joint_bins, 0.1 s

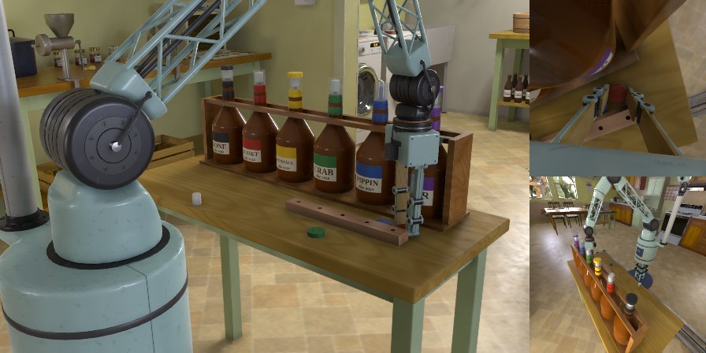R joints 10 48 108 1 24 21, 768 -132 26, 0 0 -100, -53 -85 0, 44. Torso joints 148. Camera -404 -779 586, 68 66 -32, 69 -73 -3

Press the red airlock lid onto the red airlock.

128 128 128 128 128 128 49 128
